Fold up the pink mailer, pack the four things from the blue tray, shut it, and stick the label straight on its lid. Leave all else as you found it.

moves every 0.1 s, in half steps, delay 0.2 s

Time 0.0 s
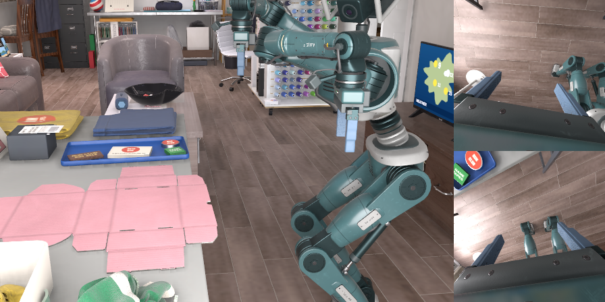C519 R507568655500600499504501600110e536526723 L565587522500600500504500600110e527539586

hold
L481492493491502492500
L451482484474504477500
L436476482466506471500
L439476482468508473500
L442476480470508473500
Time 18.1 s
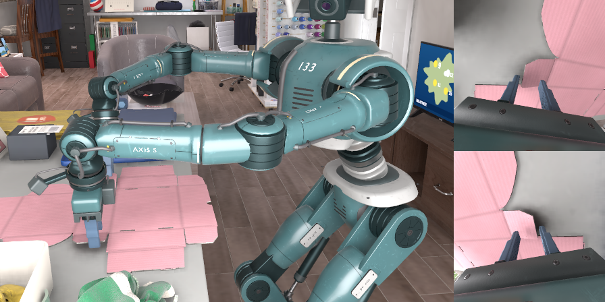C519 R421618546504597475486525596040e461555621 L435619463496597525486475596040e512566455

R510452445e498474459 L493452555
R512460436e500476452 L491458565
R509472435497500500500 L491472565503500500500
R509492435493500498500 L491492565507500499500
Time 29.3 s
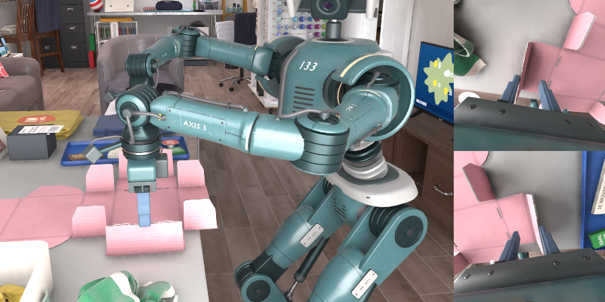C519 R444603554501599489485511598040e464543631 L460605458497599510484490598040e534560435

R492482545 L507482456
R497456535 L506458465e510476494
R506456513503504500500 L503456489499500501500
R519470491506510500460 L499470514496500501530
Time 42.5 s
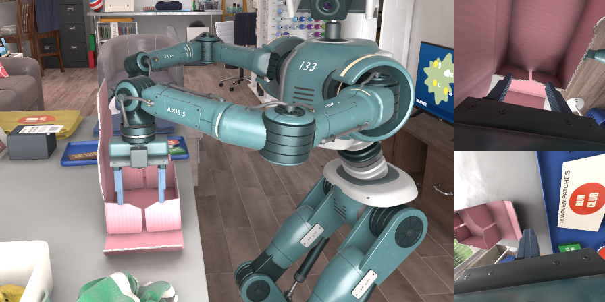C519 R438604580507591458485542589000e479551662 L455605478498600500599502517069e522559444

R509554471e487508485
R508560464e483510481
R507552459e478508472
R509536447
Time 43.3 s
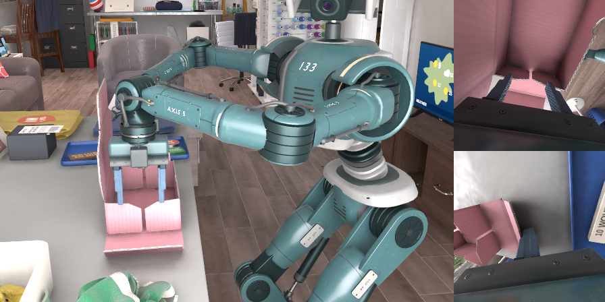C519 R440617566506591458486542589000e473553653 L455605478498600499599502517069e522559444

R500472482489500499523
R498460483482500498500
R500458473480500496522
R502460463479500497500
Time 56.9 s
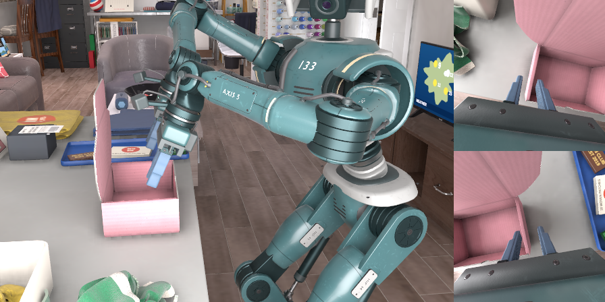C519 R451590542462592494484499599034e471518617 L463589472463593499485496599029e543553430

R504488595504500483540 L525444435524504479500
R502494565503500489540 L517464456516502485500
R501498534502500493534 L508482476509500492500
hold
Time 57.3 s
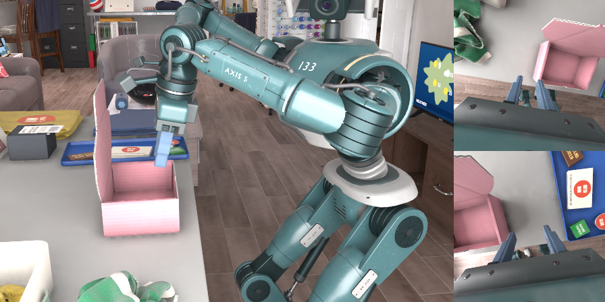C519 R452586561473596495484501599061e474520635 L468576460477596515485481597029e547550429

hold
hold
hold
hold
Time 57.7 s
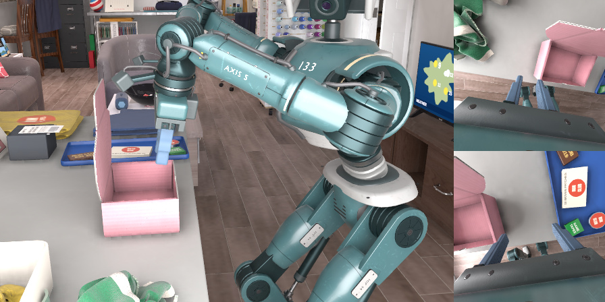C519 R452586564475597496484500599090e475522640 L469575458480596518485479597029e547550429

hold
hold
R500498503 L501500499
hold
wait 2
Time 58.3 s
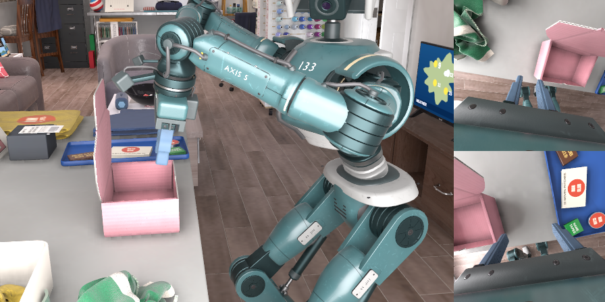C519 R452586564475597496484500599090e475522640 L469575458480596518485479597029e548550429

B502498500
B509492500
B516487500
B517486500
R500502500 B510491500
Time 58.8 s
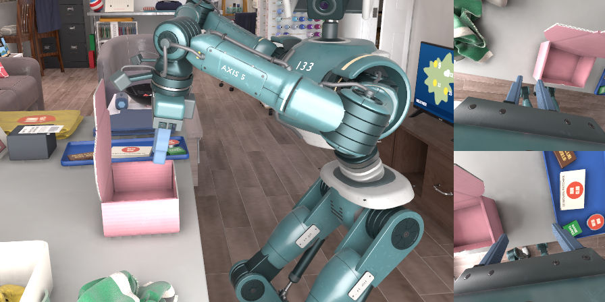C519 R448586566474597496484500599090e471522642 L465575460479596518484479597029e543550431

hold
hold
hold
hold
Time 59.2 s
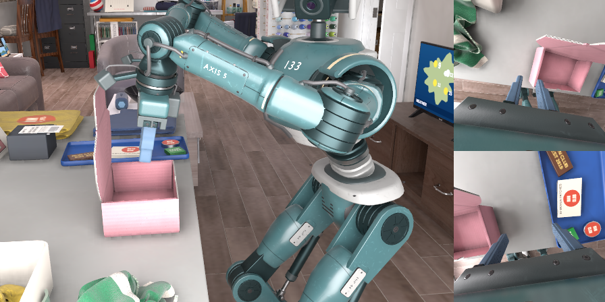C519 R445586567475597496484500599090e468522643 L462575461479596518484479597029e540550432

hold
hold
R486510518500502497509
R469522541500506494500
R446536569500510492500
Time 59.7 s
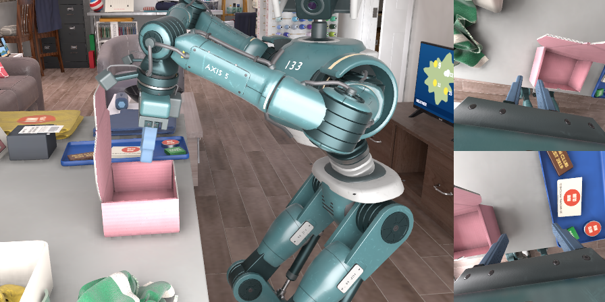C519 R444586567475597496484500599090e468523644 L462575461479596518484479597029e540550432

R430546589502512487500
R423552598501512486500e511542549
R428552596502512487500
R443540575502510490500
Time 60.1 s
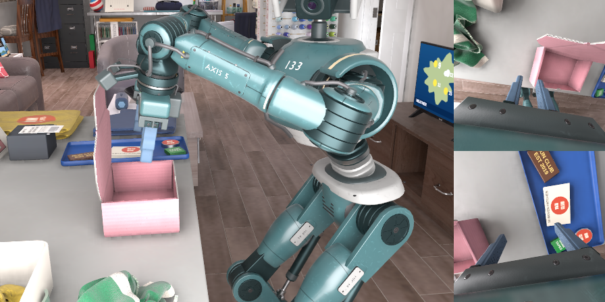C519 R431595584483598498492500600099e470532655 L461575461479596518484479597029e540550432

R462526550502508493500
R482512524
hold
hold
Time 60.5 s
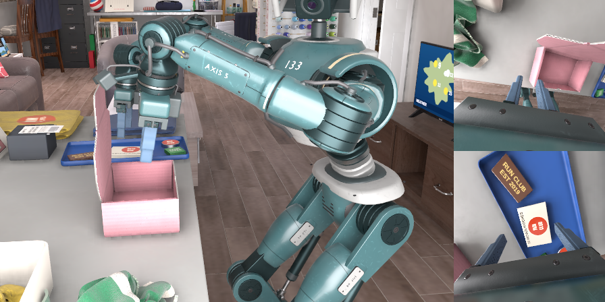C519 R421603599490599500499500600099e470537659 L461575461480596518484479597029e540550432

hold
hold
hold
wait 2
R512524505500500500496
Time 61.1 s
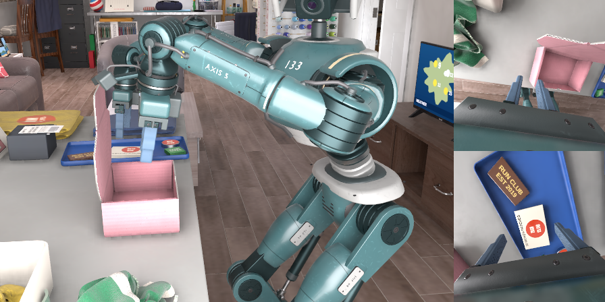C519 R420603599489599500499500600099e470537659 L461575461480596518484479597029e540550432

R522552510500498500500
R516566509
R507562505e496530504
R504548502e497528505
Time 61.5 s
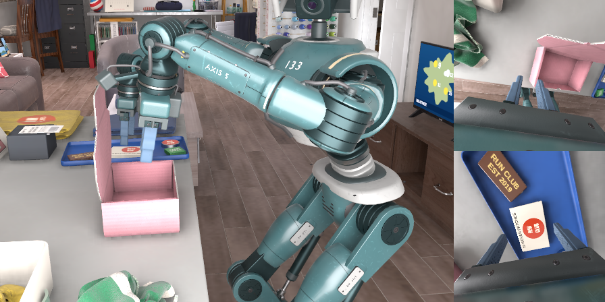C519 R423612601489599500498499600095e471540661 L462575461479596518485479597029e540550432

R503532500500500500497
R500516500
R500506500500500500497
hold
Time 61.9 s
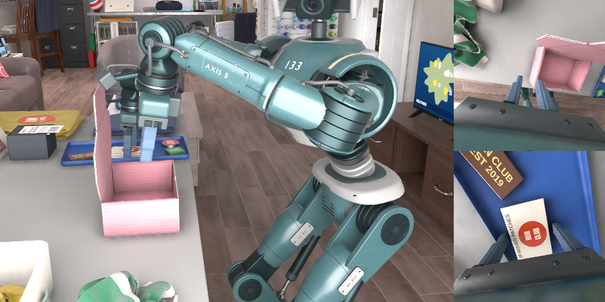C519 R424620601489599500498499600092e470545661 L461575461479596518485479597029e540550432

R499502501500500500497
hold
R499502501500500500497
hold
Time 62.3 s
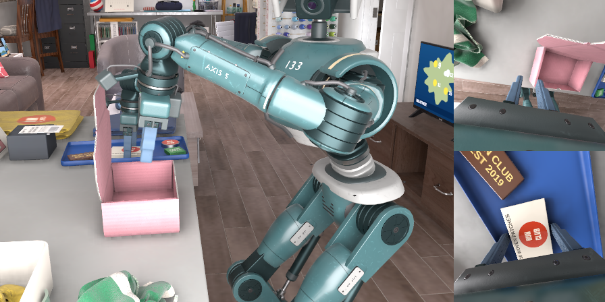C519 R424620601489599500498500600086e470545661 L462575461479596518485479597029e540550432

R500502500500500500497
hold
R500502500500500500497
hold
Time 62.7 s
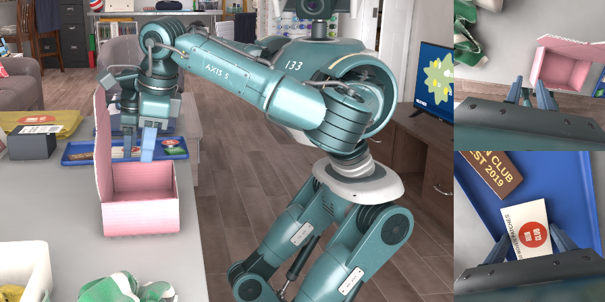C519 R424620601489599500498500600080e470545661 L462575461479596518484479597029e540550432

R500502500500500500497
hold
R500502500500500500497
hold
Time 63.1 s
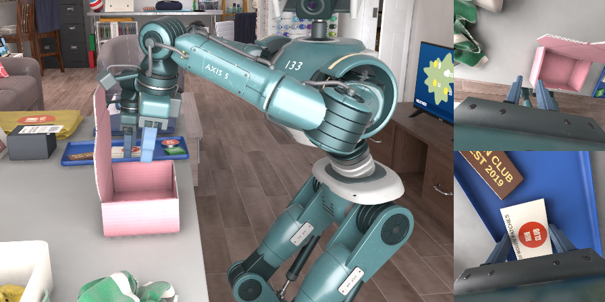C519 R424620601489599500498500600073e470545661 L462575461479596518484479597029e540550432

R500502500500500500497
hold
R500502500500500500497
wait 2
R501476499
R503450495
R513436470500498500497
R527438444500496500500
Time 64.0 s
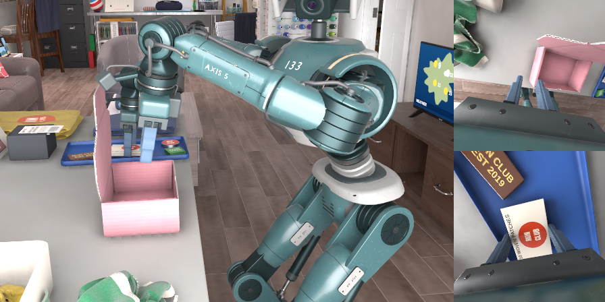C519 R424615600489599500498500600073e470543661 L461575461480596518484479597029e540550432

R539446417500492500500e479462455
R545458403500492500500e472460439
R548464398500492500500e472464429
R550464397500492500500e473466422
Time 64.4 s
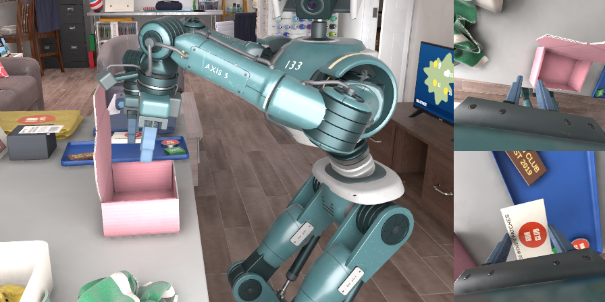C519 R432603583489599499493500600073e466536652 L462575461479596518484479597029e540550432

R547464397500492500500e477468416
R544468396500492500500e480472411
R533480393500494500500e482480401
R522492387499496499500e485488393
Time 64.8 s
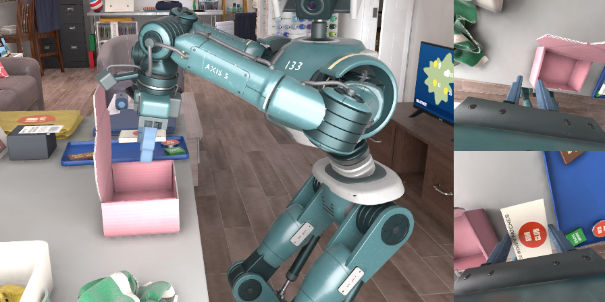C519 R443595560489599499487499599073e461528633 L461575461480596518484479597029e540550432

R515500382
R511502380
R510502379
R508504380
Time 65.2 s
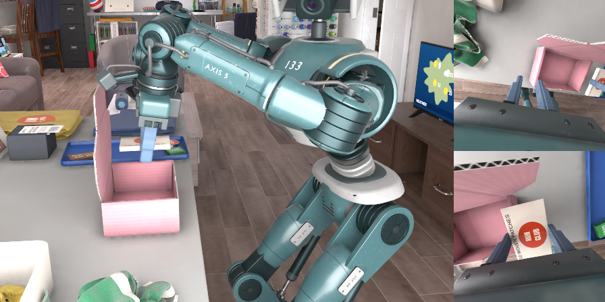C519 R447594534490600499485500599073e459528608 L461575461480596517484479597029e540550432

R510504382499498501500
R510506382e536520385
R506512390
R504526403
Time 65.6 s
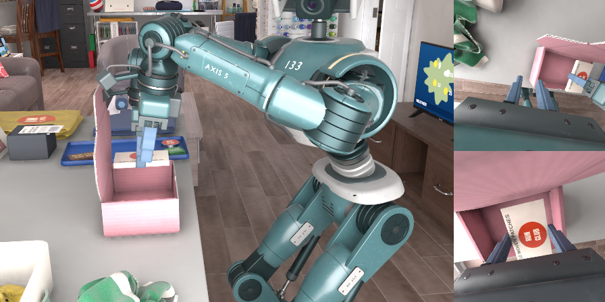C519 R449595507490600499485500599073e464532582 L461575461480596517484479597029e540550432

R502560439
R500590473
R496586493
R494566500
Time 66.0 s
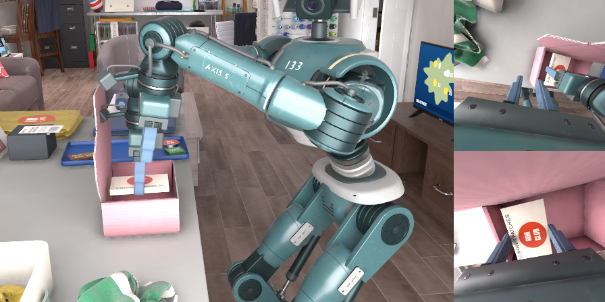C519 R451608493490600499485500599073e470543566 L462575461480596518484479597029e540550432

R497546500
R499530501
R500516500
R500506500500500500509
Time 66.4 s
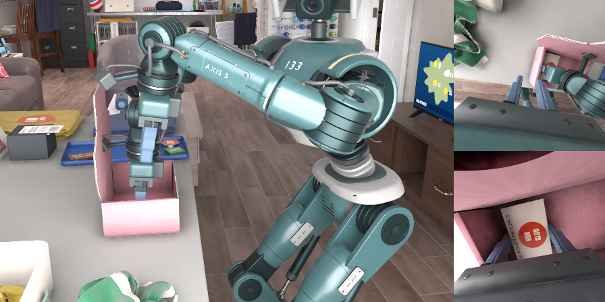C519 R450618493490600499485500599073e470548566 L461575461479596518485479597029e540550432

hold
hold
hold
hold
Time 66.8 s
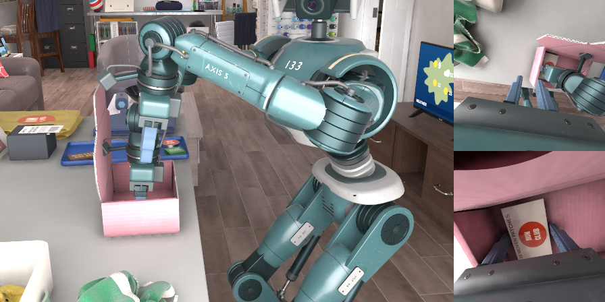C519 R450620493490599498485500599082e470550565 L461575461480596518484479597029e540550432

hold
R499478501
R499450501
R500416503
R501400510501498501485
R498410537
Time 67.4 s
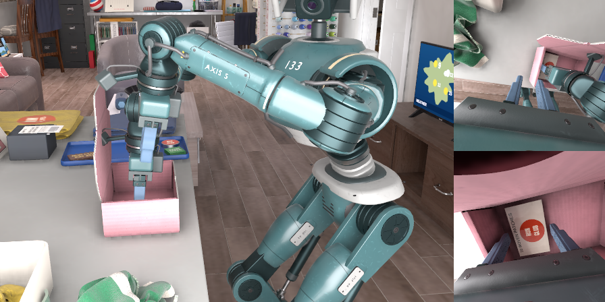C519 R450609493490599498485500599082e470544567 L461575461480596518484479597029e540550432

R493440568500498500500
R489468598499496499500e459452601
R492490620500494497500e459462619
R491498631501494499500e466474627
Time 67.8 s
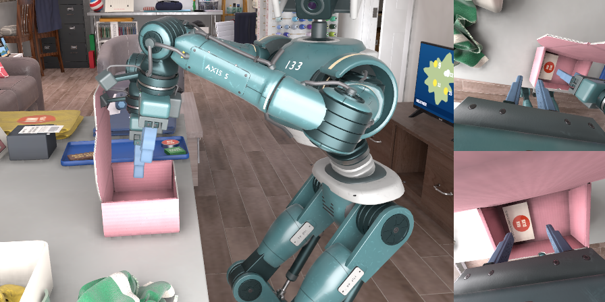C519 R449595507489599498482500598067e464532582 L461575461480596518485479597029e540550432

R490500630501494499500e477482628
R490500630501494499500
R490500630501494499500
R488500628501492499500
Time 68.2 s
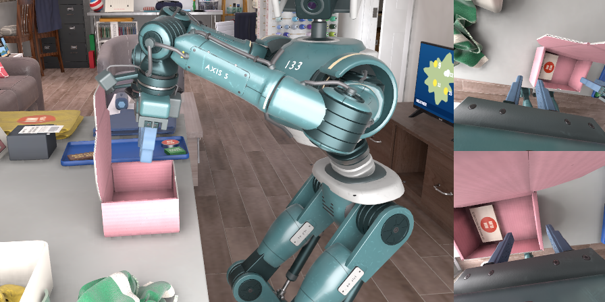C519 R447594531489599497478500598067e459528603 L461575461479596518485479597029e540550432

R483502625501492499500e517508621
R464506613501492499500e521514605
R441510596501492499500e518524583
R416518580501490499500e511530557
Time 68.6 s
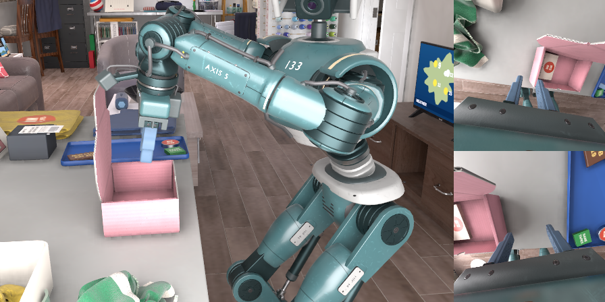C519 R442594562490599497471500596067e462529637 L462575461479596518485479597029e540550432

R397522570500488500500e505530536
R391522567500488500500
R391520564501488501500
R390520563501488501500
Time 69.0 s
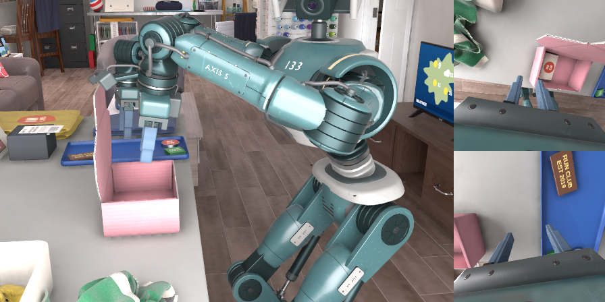C519 R421598579491599496463501593067e463536646 L461575461479596518484479597029e540550432

R397520559501488501500
R419516548501490501500
R447510531
R474504513500498503500
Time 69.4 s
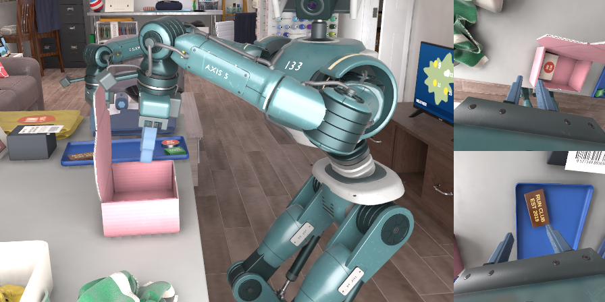C519 R402602591491600496456500590067e461541645 L461575461479596518484479597029e540550432

hold
hold
R500500500500500500500
hold
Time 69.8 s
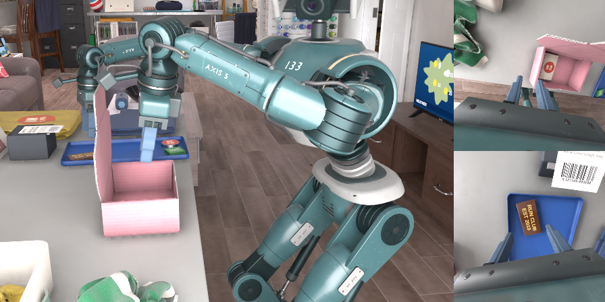C519 R397603594490599495455500589067e460543644 L461575461479596518484479597029e540550432

hold
R489526497
R481554493500498500500
R482566495e488524481
R492562497e491522487
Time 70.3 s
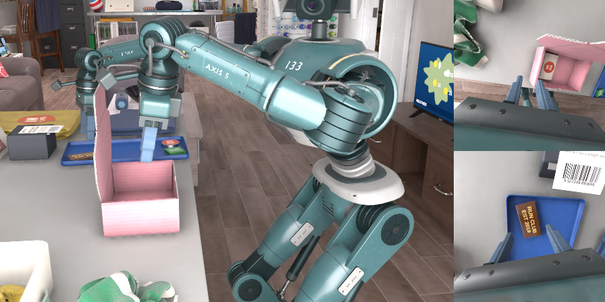C519 R395609593491599495454500589067e459545641 L462575461479596518484479597029e540550432

R499546499e495518494
R500532500500500500497e497514497
R500516500e499506499
R500506500500500500497
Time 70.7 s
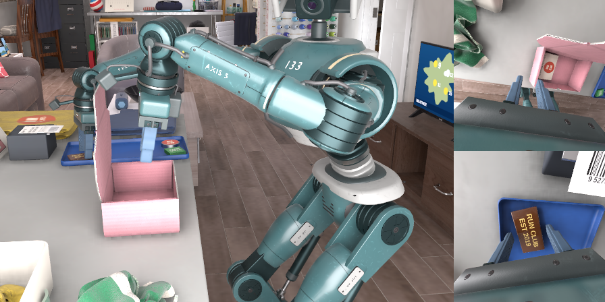C519 R393619593491599495454500589067e457549640 L461575461480596518484479597029e540550432

R500502500500500500497
hold
R500502500500500500497
hold
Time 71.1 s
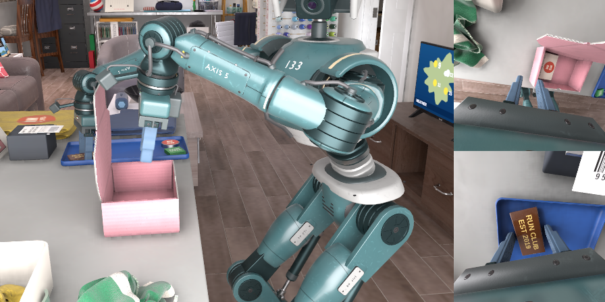C519 R393620593491599495454500589061e457550639 L462575461479596518485479597029e540550432

R500502500500500500497
hold
R500502500500500500497
hold
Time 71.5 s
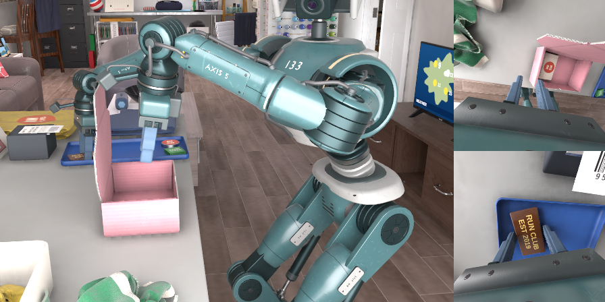C519 R393620593491599495454500589055e457550639 L462575461479596518484479597029e540550432

R500502500500500500497
hold
R500502500500500500497
hold
